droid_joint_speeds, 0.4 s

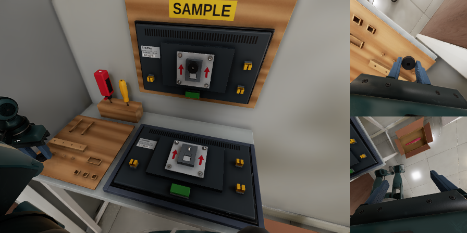R joints 107 78 -74 126 -67 114 -127, 305 -325 317, 0 -1 -100, 0 -100 1, 110. L joints 75 111 -100 103 90 -65 24, 227 586 58, 0 0 -100, -54 84 -1, 35. Torso joints 394. Base. Head 24 41. Camera 106 35 530, 69 31 -66, 41 -91 0

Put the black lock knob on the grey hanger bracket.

[0.00, 0.00, 0.00, 0.00, 0.00, 0.00, 0.00, 0.00, 0.12, -0.23, 0.25, 0.60, -0.17, -0.39, 1.39, 0.74, 0.000, 0.000, 0.000, 0.000, 0.00, 0.00]
